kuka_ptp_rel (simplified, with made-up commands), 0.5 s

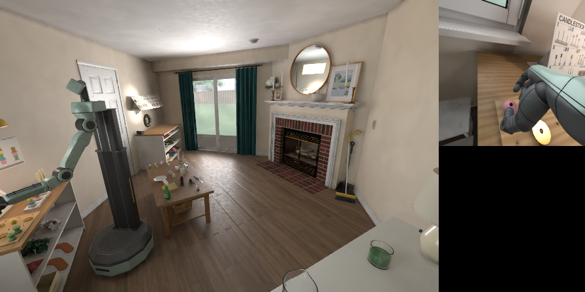R joints 18 31 59 -34 -64 88, 722 -306 58, 33 -1 -94, -2 -100 0, 28, tips 22 24 129, 22 89 130, 8 52 89, -13 48 80. Torso joints 685. Base. Camera 1353 1292 853, -94 -16 -29, -15 99 -4

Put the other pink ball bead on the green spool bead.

PTP_REL {A1 -0.05, A2 0.52, A3 -4.46, A4 -1.16, A5 3.22, A6 2.55}
GRIP(28.2)
